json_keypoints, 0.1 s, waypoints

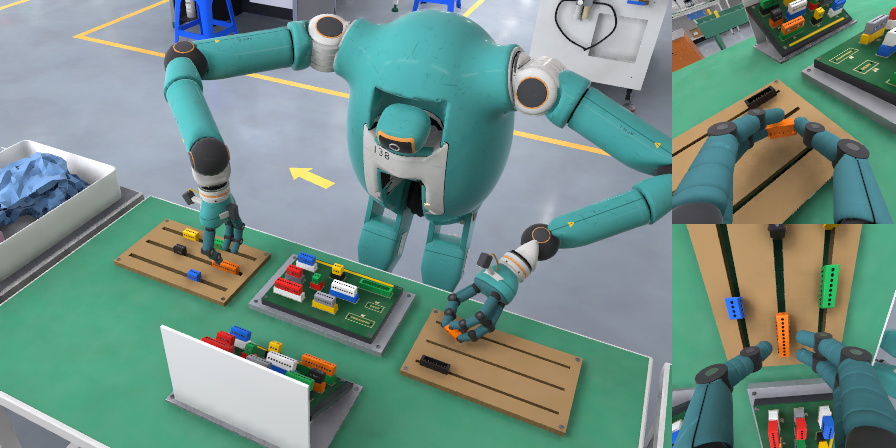R 474 -259 60, -5 0 -100, -100 0 5, 26, tips 0 -22 145, 12 21 146, -12 21 147. L 443 237 42, 78 -42 -46, -57 -79 -24, 17, tips 0 19 145, 12 -8 143, -12 -23 147. Base. Camera 1302 399 880, -73 -35 -58, -44 90 2
{"right": {"points": [479.2, -259.0, 179.7, 496.4, -259.2, 58.8, 450.9, -259.1, 60.9], "thumb": [0.0, -21.7, 144.9], "index": [11.5, 21.1, 146.2], "middle": [-11.5, 20.7, 146.7]}, "left": {"points": [349.9, 287.5, 98.1, 432.6, 222.0, 38.1, 453.8, 251.2, 46.9], "thumb": [0.0, 18.8, 145.0], "index": [11.5, -7.7, 142.7], "middle": [-11.5, -23.4, 146.7]}, "base": [0.0, 0.0, 0.000]}

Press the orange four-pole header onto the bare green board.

{"right": {"points": [478.4, -258.5, 179.6, 495.6, -258.6, 58.7, 450.1, -258.5, 60.8], "thumb": [0.0, -21.8, 144.9], "index": [11.5, 21.3, 146.1], "middle": [-11.5, 20.6, 146.8]}, "left": {"points": [351.0, 288.1, 95.0, 436.6, 227.8, 35.4, 449.8, 245.5, 40.7], "thumb": [0.0, 7.3, 140.8], "index": [11.5, -8.4, 142.8], "middle": [-11.5, -2.9, 139.0]}, "base": [-0.7, 0.1, 0.000]}
